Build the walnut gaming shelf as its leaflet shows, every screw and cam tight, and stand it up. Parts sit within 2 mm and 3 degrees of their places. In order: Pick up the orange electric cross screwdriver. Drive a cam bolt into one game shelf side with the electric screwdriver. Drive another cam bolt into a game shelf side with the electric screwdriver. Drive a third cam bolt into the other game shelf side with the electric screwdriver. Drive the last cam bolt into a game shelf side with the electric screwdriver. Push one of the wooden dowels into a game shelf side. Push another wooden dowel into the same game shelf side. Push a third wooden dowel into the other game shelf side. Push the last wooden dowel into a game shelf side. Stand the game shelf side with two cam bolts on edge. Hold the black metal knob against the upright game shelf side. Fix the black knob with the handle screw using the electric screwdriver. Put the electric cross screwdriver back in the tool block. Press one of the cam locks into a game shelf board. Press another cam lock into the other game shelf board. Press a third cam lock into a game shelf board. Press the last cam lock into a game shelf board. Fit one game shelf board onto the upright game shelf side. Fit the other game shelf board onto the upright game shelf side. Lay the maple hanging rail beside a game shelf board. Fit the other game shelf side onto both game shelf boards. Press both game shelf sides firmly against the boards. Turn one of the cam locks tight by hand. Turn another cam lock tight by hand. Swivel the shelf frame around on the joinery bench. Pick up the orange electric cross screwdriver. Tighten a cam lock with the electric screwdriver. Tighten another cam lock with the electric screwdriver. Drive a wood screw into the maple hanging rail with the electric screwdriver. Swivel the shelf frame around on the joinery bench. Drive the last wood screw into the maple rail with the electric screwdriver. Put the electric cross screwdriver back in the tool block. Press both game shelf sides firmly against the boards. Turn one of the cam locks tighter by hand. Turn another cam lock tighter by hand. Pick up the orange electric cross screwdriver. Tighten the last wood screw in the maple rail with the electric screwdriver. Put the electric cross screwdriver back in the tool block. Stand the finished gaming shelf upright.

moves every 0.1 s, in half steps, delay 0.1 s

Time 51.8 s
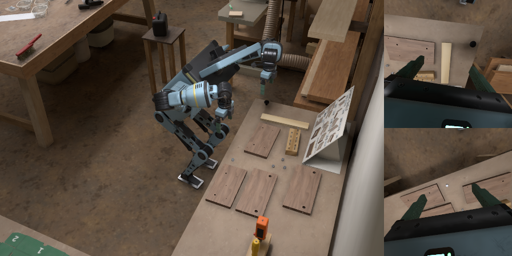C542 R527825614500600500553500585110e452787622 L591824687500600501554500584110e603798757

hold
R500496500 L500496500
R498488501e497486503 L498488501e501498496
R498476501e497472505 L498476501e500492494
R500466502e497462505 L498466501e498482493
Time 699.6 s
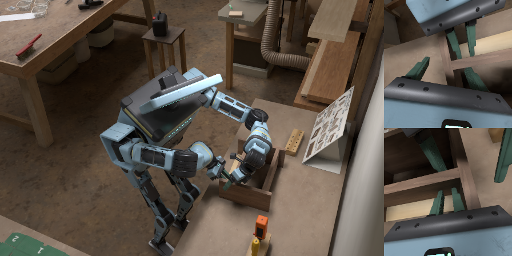C542 R530859547562574475463500407020e481770502 L529851536454589504570534562086e566814610

hold
hold
L462500511
L462502511
L462504511
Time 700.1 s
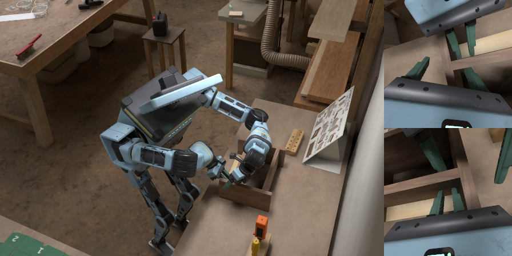C542 R530859547562574475463500407020e480770502 L528851536454589504571534562086e566814610

L462506511
L464508512
L464512512
L464516512
L464518512
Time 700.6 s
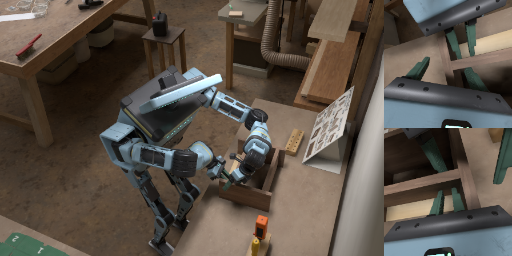C542 R530859547562574475463500407020e480770502 L528852536454589504571534562085e566814610

L464522512
L464524512
L462524511
L462522511
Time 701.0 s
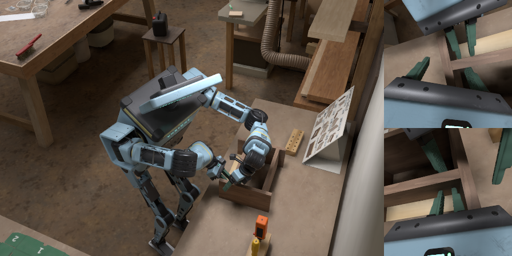C542 R530859547562574475463500407020e480770502 L529853536454589505571533562085e566814609

hold
hold
hold
hold
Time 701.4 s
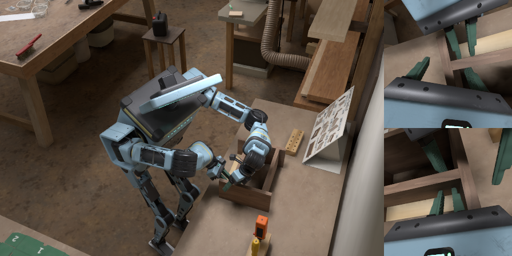C542 R530859547562574475463500407020e480770502 L528853536454589505571533562085e566814609

R533492482 L467516510
R529492483 L471514509
R522494487 L478512505
R513496491 L485508502
R505498495 L492504500
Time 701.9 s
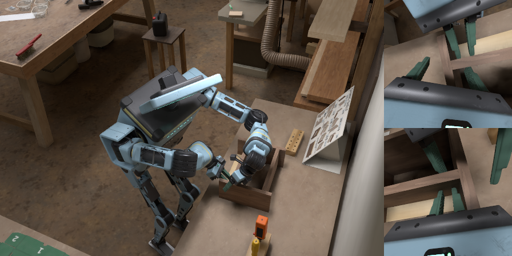C542 R530858546564572474462500407020e481771502 L529853536452588506570534563084e565814609

R498498500 L499502498
R496498501 L503498497
R493500502 L507494498
hold
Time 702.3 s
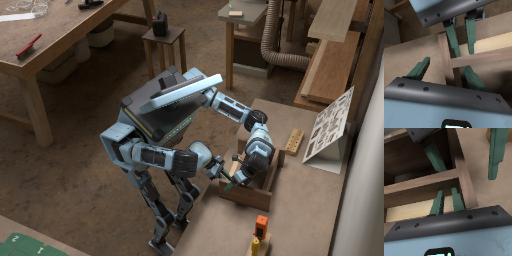C542 R529858546565571473462500408020e481771503 L530852536449586506567535565084e565815609

R498502501 L502498499
hold
hold
hold
R502500499 L497500503
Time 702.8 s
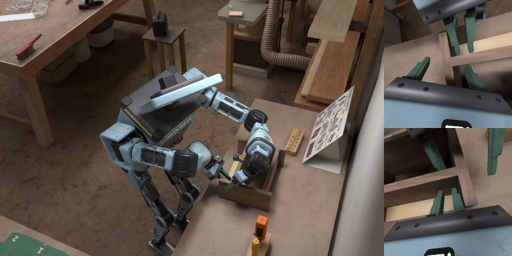C542 R529858547565571473462500408020e481771503 L530852535448585506566536566084e565815609

R507500498 L494500507
R511500497 L490498508
R514498495 L486498507
R516498492 L480496507
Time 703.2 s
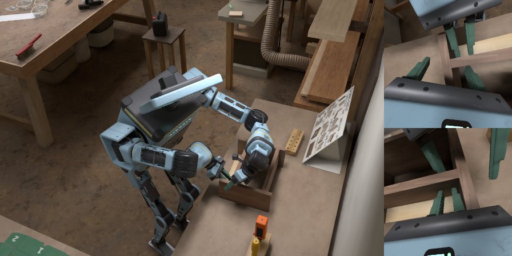C542 R530859546565572474462500407020e481771503 L529852536449586505567536565084e566815610

R523496489 L475496510e503498505
R528496486 L470496511
R535494484 L466496512
R538494481 L464496514
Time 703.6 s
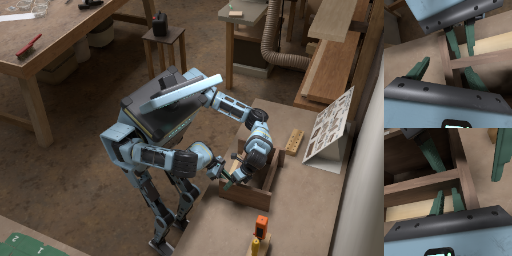C542 R530859547563573475462500407020e481771502 L529852537452588504569535563086e566814610

hold
L462498513
hold
R538492481
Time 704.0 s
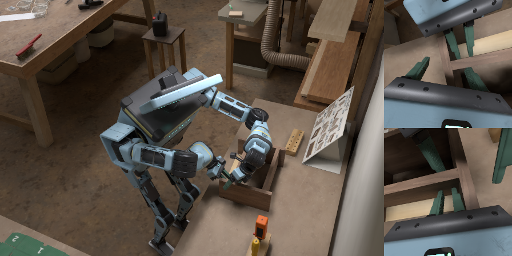C542 R530859547562574475463500407020e481771502 L529851537454589504571534562086e567813611

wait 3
L462500511
L462502511
L462504511
L462508511
L462510511
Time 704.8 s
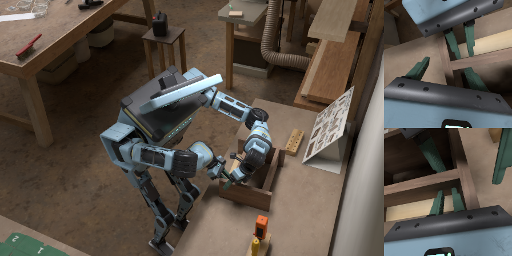C542 R530859547562574475463500407020e480771502 L529852537454589504571534562086e567814610

L462514511
L464516512
L462520511
L462522511
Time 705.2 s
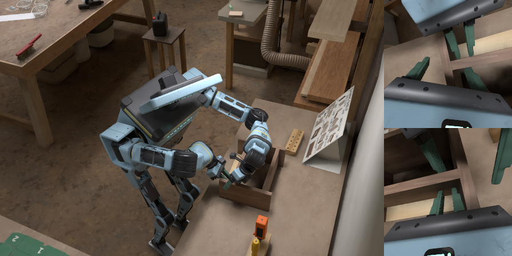C542 R530859547562574475463500407020e480771502 L529852537454589505571533562085e566814610

L462524511
L462524511
hold
hold
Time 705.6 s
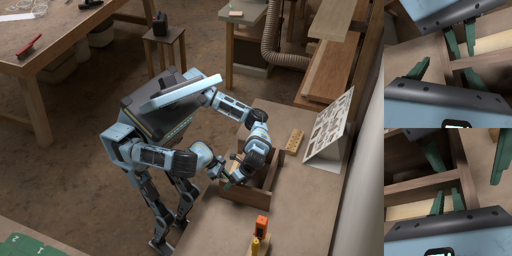C542 R530859547562574475463500407020e481771502 L529853537455589505571533562085e566814610

hold
hold
R534492480 L467516510
R529492483 L473514508
R520494484 L480510505
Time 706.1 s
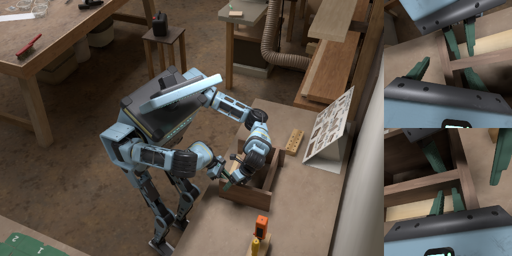C542 R530859547563574475462500407020e480771502 L529853537454589506571533562085e566814610

R513496491 L487508501
R505498495 L494504499
R498498500 L501500496
R494500500 L503500495
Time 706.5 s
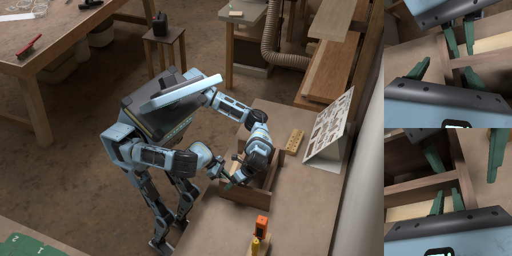C542 R530858546565571473462500408020e481771502 L529853537450587506569534564084e566814609

R493500502 L505498495
hold
R500500502
L502500500
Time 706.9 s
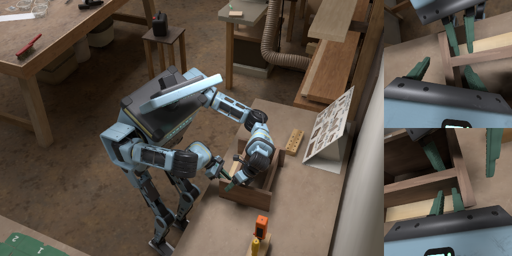C542 R529858547565571473462500408020e481771502 L530853536448585506567536565084e566815609

hold
hold
hold
L510500494499498498500
L521500489497498495500
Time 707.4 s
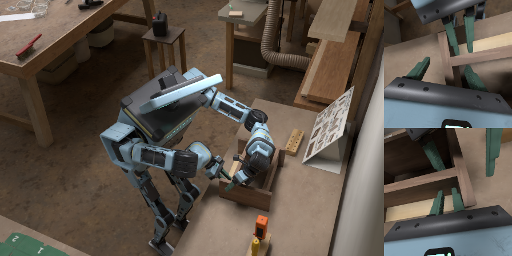C542 R529858547565571473462500408020e481771502 L530853536448585506566536566084e566815609

L533500482496498491500
L545500476495498486500
L548500473495498486500
L543500476495498488500
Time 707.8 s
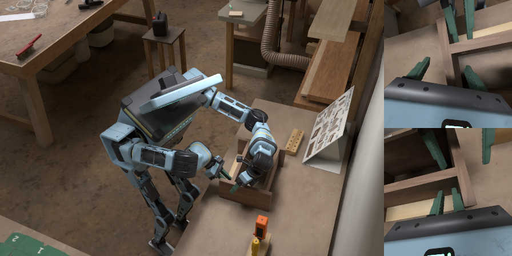C542 R529858547565571473462500408020e481771502 L537853532454589502568533566084e566813608

L531500483496498491500
L519502490498498493500
L510500494
hold
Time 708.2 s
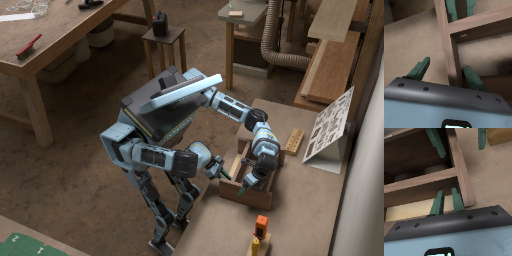C542 R529858547565571473462500408020e481771502 L545853528460592499569530566084e565810605

L500500500
hold
hold
hold
R491500502 L500480500e504484501
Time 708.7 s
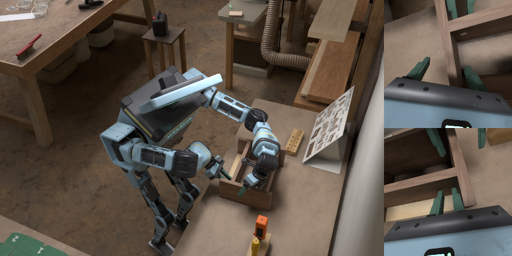C542 R529858547565571473462500408020e481771502 L545853528460592499569530566084e565810605

R484496504 L500456502e506472500
R486472507 L501432502
R491444504 L501422504
R494428500 L501434502
